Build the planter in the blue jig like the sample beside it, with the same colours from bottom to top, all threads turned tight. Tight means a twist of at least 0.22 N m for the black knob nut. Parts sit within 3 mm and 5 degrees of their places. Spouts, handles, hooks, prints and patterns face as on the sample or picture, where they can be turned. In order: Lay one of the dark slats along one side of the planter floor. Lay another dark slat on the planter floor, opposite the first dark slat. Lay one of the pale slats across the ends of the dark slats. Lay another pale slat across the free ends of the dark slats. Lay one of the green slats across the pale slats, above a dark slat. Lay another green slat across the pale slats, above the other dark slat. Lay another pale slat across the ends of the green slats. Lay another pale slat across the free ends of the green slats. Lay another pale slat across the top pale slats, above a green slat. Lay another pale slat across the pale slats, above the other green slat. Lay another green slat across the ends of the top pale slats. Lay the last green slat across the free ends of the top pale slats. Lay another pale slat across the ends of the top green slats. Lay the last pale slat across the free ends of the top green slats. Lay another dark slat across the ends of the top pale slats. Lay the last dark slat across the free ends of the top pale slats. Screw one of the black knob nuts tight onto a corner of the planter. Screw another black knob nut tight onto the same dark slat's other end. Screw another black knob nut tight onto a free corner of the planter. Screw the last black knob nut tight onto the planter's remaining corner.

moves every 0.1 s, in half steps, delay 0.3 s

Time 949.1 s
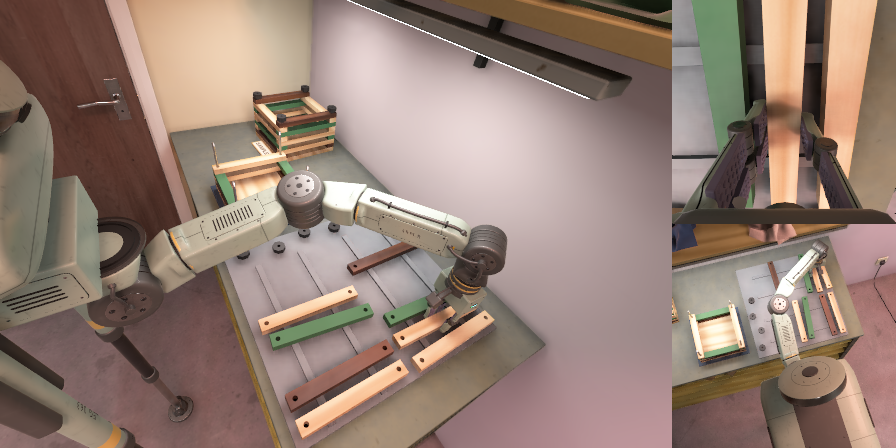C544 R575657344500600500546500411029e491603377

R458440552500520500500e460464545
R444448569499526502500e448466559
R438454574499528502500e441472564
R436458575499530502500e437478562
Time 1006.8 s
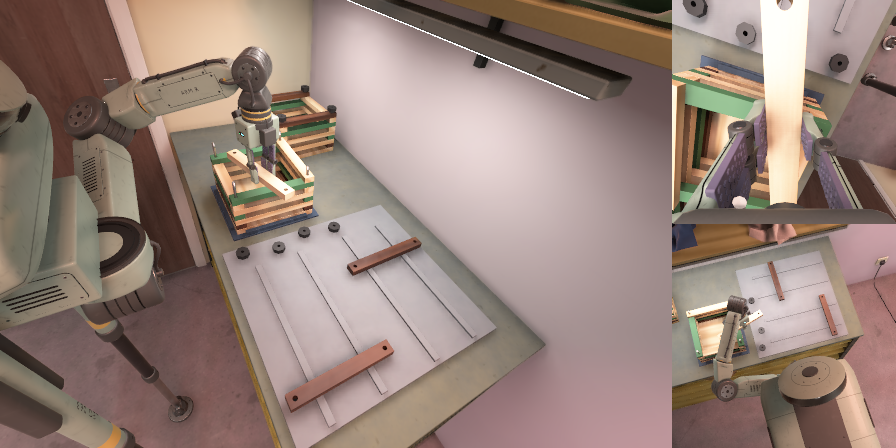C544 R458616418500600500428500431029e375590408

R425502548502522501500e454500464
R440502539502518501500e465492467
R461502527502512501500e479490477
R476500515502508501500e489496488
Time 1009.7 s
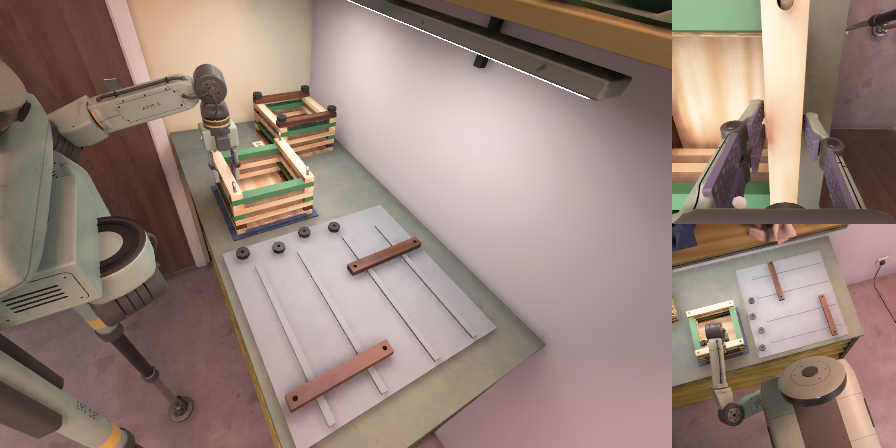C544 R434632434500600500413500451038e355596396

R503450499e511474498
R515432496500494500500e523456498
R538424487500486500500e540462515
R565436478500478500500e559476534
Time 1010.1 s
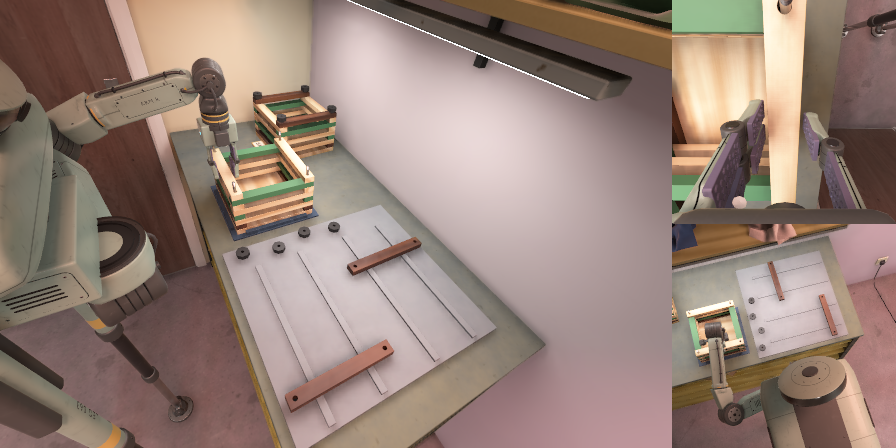C544 R434626434500600500413500451038e356593396

R587466474500470500500e569486544
R600488468500464500500e578496549
R604498466500464500500e583500548
R604500466500464500500e585500542
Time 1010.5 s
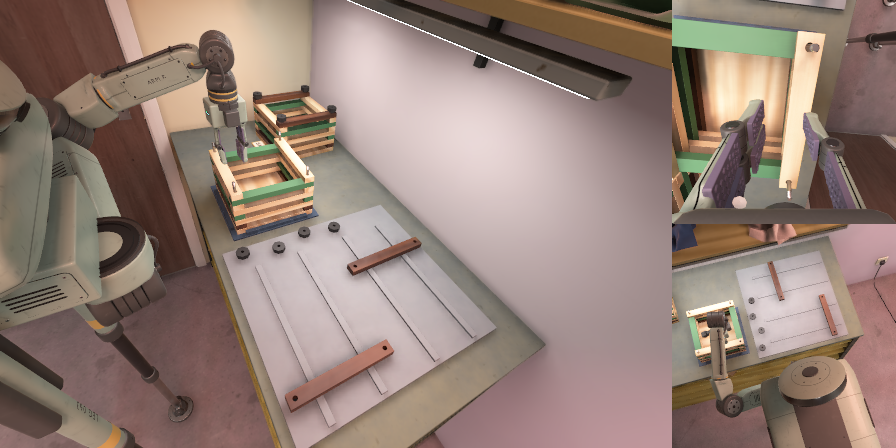C544 R446613430500600500421500438038e368587402

R602500467500462500500e587498536
R603502465498462499500
R604506466499462497500
R602512467501462498500
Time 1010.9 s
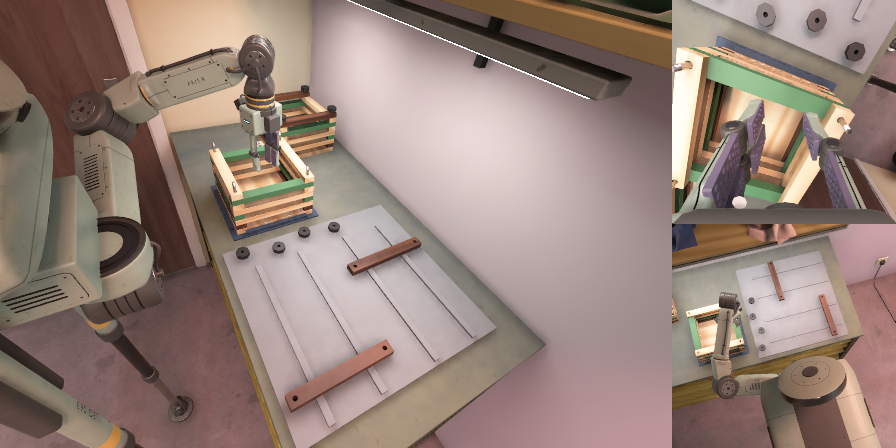C544 R469613422499600500441500419038e387587411

R600518466501462498500e582474500
R596528468501464498500e579484500
R598536469501462498500e587512510
R594544471499462497500e586524512
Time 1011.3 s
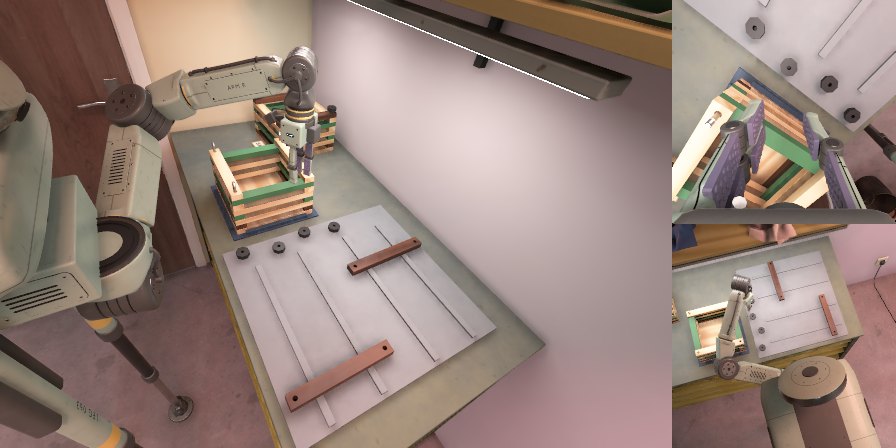C544 R491615415499600500466500406038e405581413

R591552472499464497500e580516503
R591556472501462498500
R588554472501462498500e580526498
R588556472501464498500e585542499
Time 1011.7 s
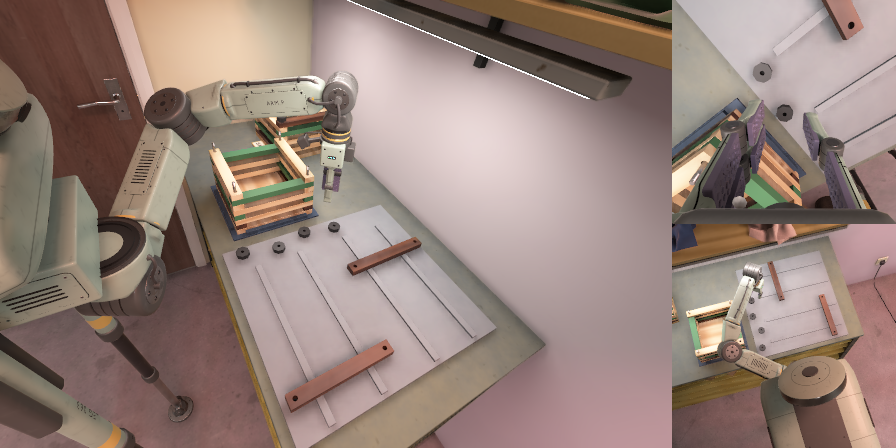C544 R511624408499600500493500400038e424584414

R588558472501464498500
R591558472501462498500
R588554472501464498500
R579550476499468497500
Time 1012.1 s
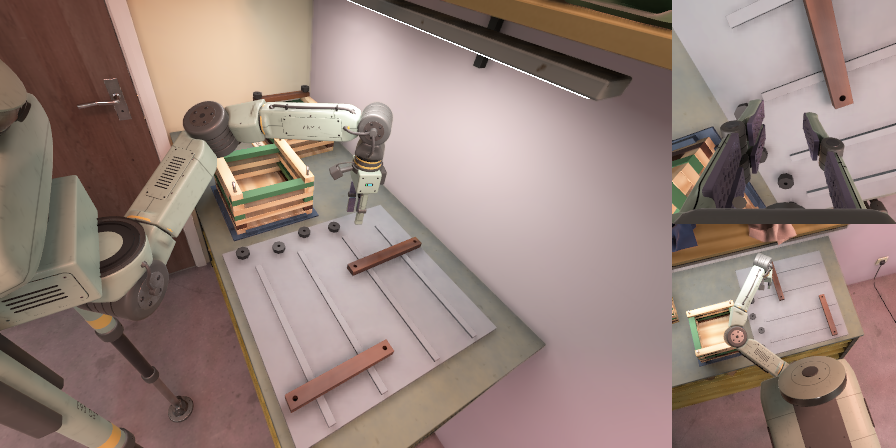C544 R530636402499600500521500402038e443590413

R565542481499472497500e557516476
R549532487501478498500
R533520491501486498500
R517512497
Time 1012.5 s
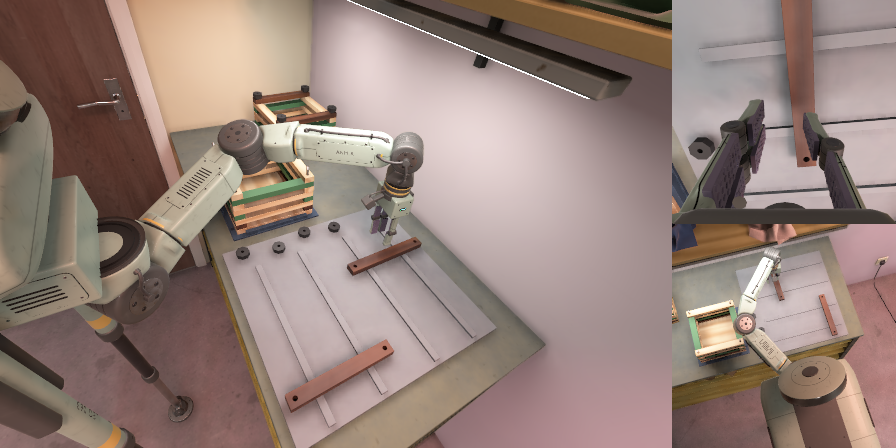C544 R547647396499600500544500410038e458595407

R507504500501498498500
hold
hold
R499500502
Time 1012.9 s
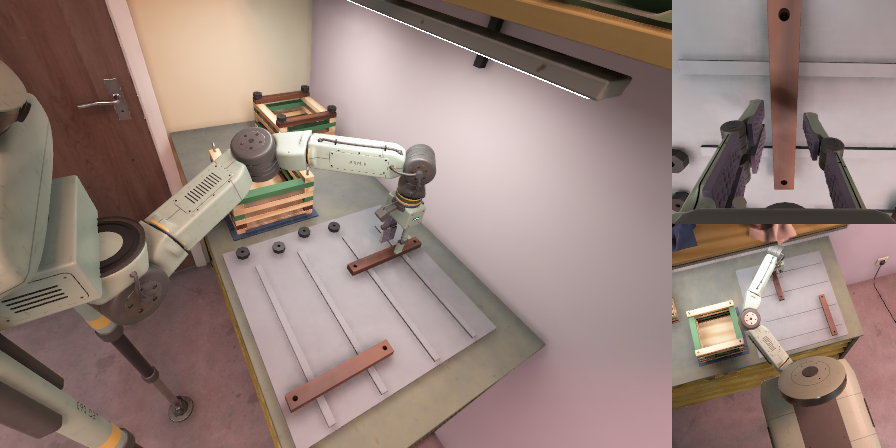C544 R552649395500600500550500413038e463597405

hold
hold
R500506500
R500512500
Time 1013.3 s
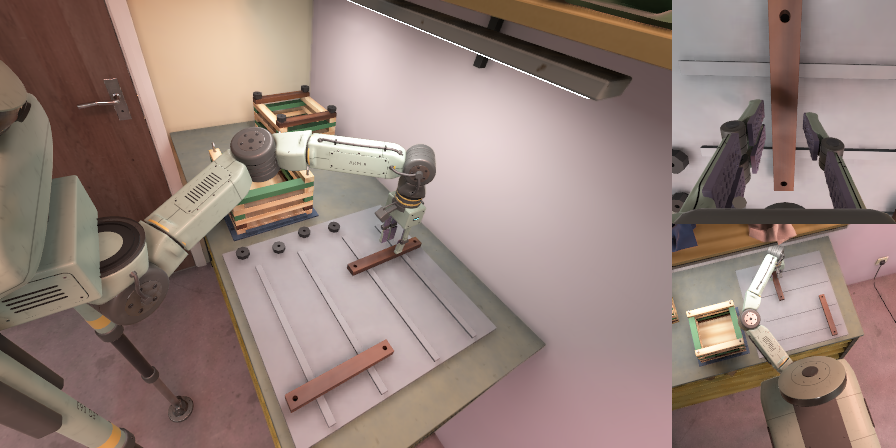C544 R552649395500600501550500413038e463597405

R500524500
R500534500
R500540500
R499538502
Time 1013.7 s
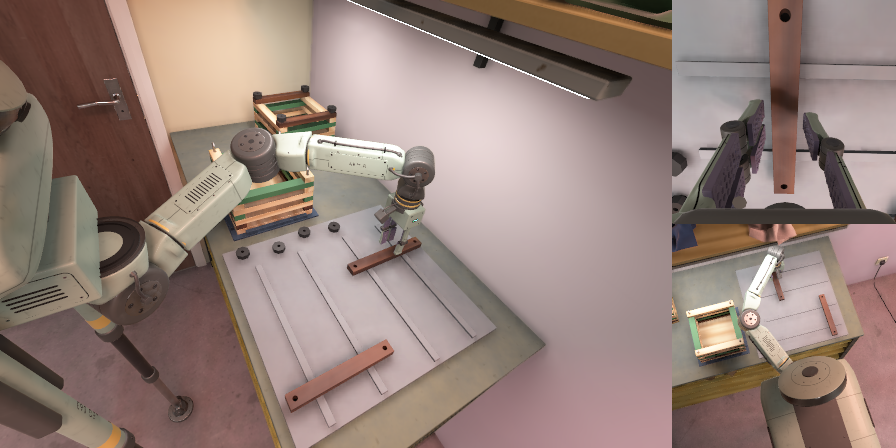C544 R552652395500600500550500413038e463598406

R500530500
R500516500
R500508500e498494499
R500502500e498494499
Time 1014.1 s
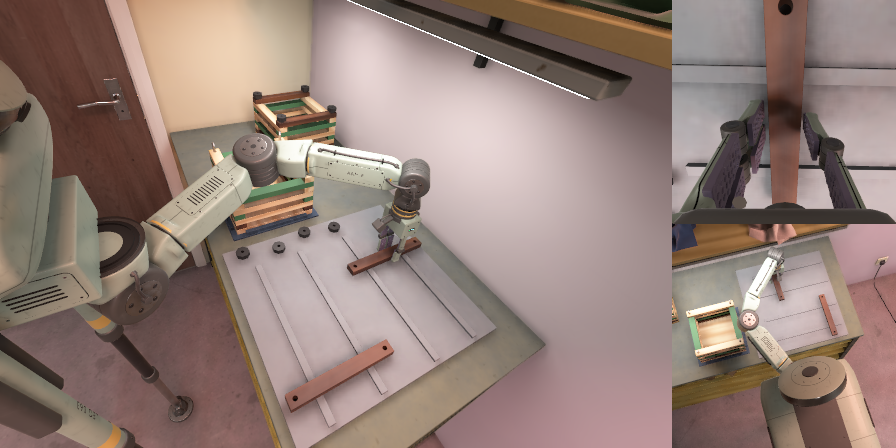C544 R552660395500600500550500413038e462602407

hold
R500500500498500499482
hold
R500502500
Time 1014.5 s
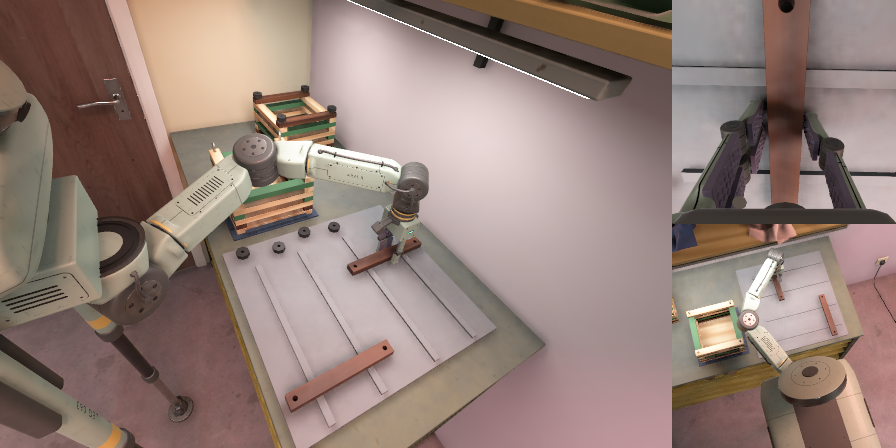C544 R552661395500600500550500413038e462602407

hold
hold
hold
hold
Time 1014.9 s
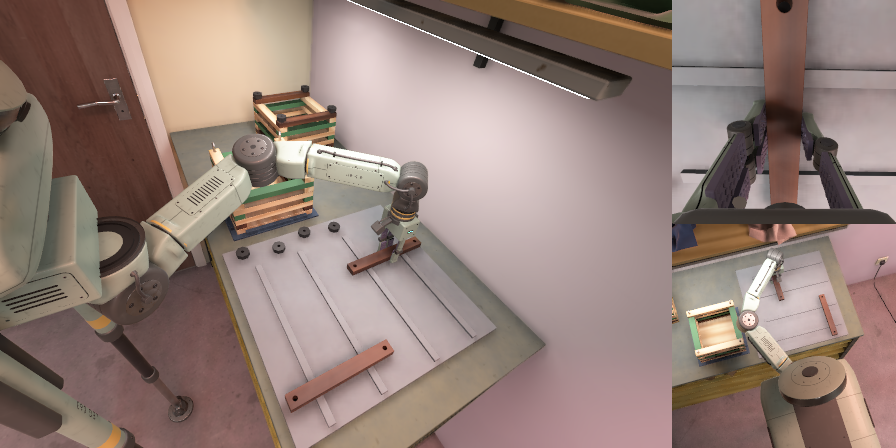C544 R552661395500600500550500413029e462602407

hold
hold
hold
R500492500
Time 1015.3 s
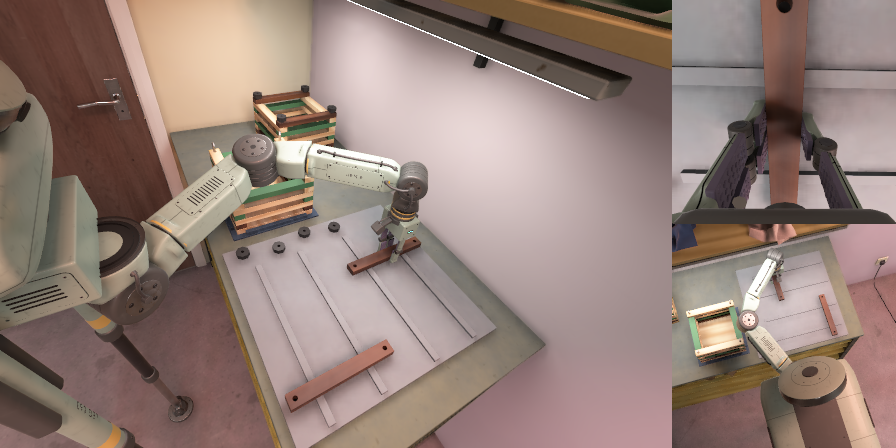C544 R552661395500600500550500413029e462602407

R498478499
R497454501
R494436506
R471426522e477460502
R448426538e451456513
R432426551e436460520
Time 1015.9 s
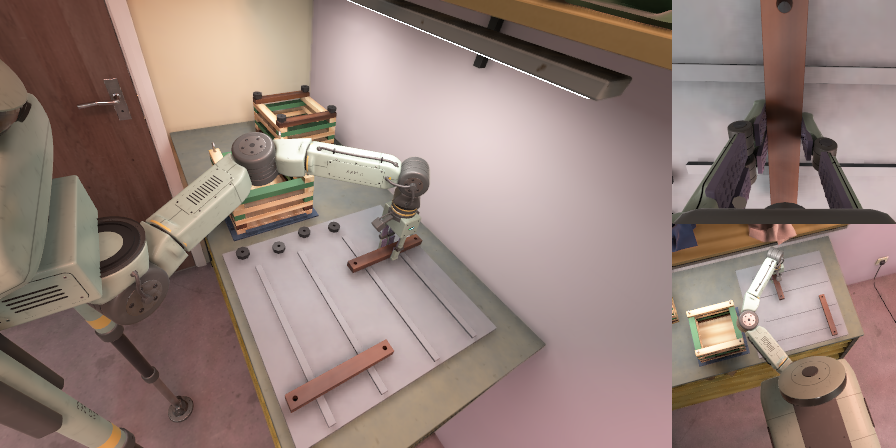C544 R552654395501600500550500413029e461599407

R427432552e436468520
R427436555e434470516
R425434555501500503500e435470512
R426434554e440472508
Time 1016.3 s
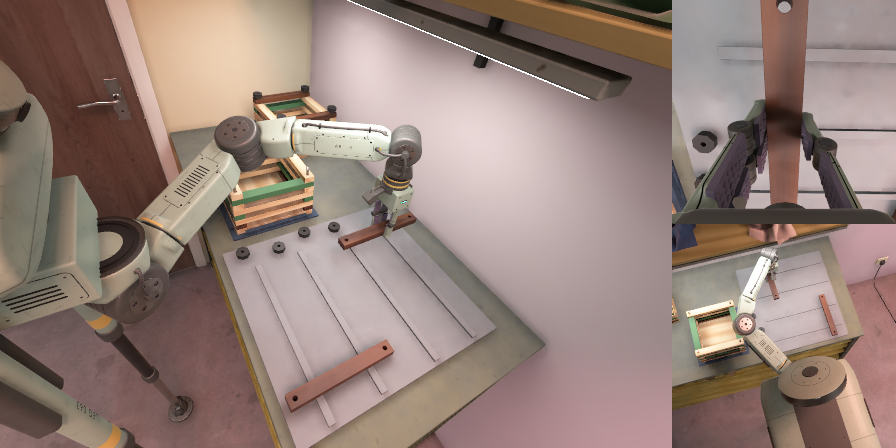C544 R540638404501600500550499413029e449590410

R426438554e439474505
R422444559e436480506
R420454559e436486505
R415464563e432490505
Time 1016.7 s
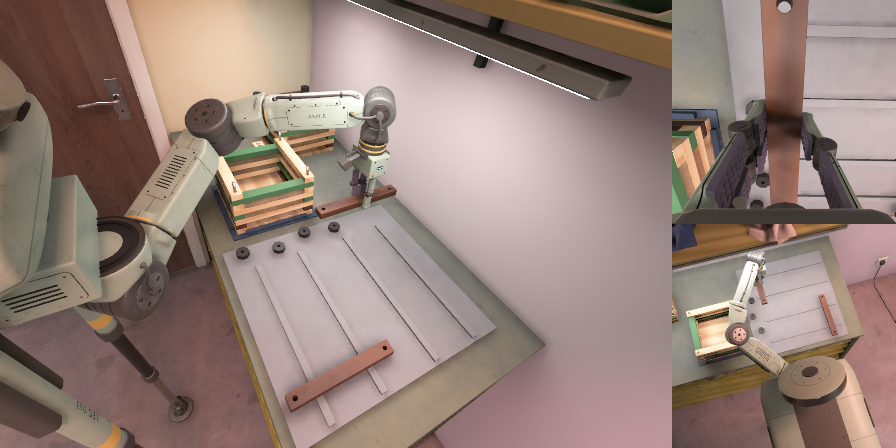C544 R524624416500600500550500413029e434584412

R412478564e432496505
R410490567e429502505
R411500565500502500500e433506506
R410504567e432514505
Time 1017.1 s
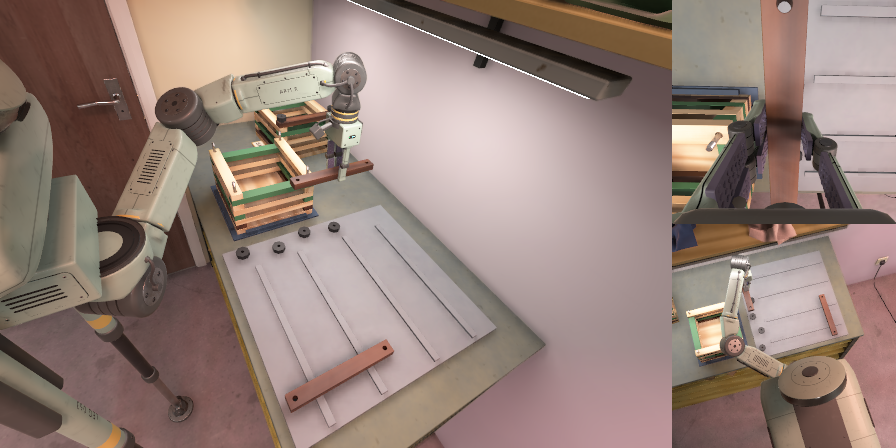C544 R506615429500600500550500413029e419582414

R411504565e437512501
R407504568e441510499
R408504566e446512498
R408504566e450512496
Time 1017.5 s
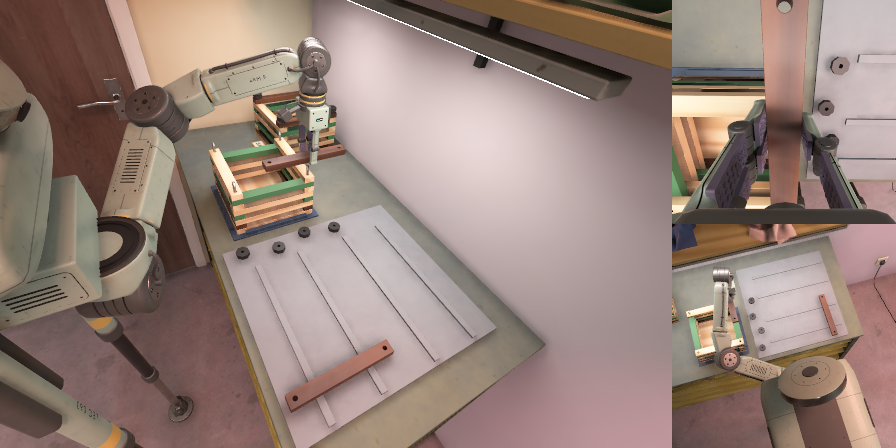C544 R487615443501600500549500413029e404584414

R410504567e456510494
R408506569e463508494
R412506564e467508495
R425504555e476508496
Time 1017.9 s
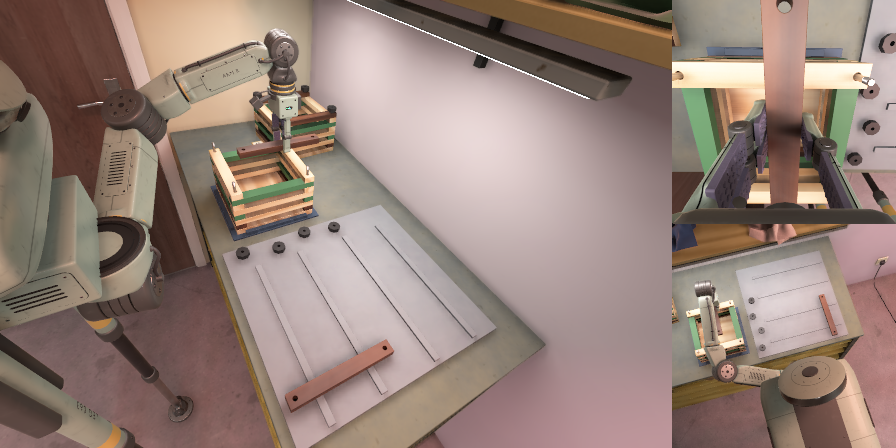C544 R467616457501600500549500413029e393587414

R440502544e484506499
R458502530e491502499
R476500518
R489500509
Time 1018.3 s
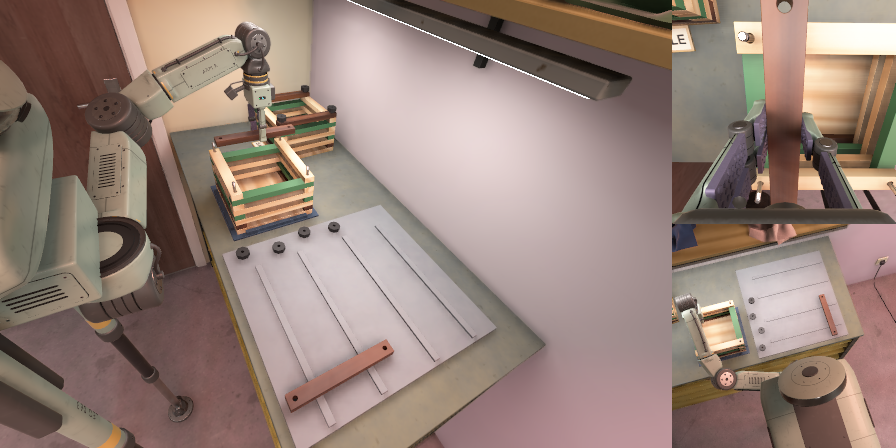C544 R450617470501600500549499413029e387589413

hold
hold
hold
R501506498500502500500
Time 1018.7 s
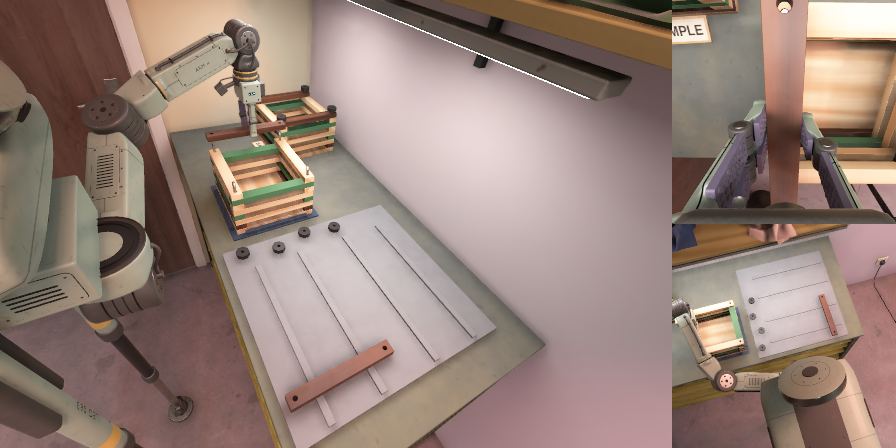C544 R445617474500600500549500413029e387589413

R501514498
R500518500
R500520500
R500528500
R500536500
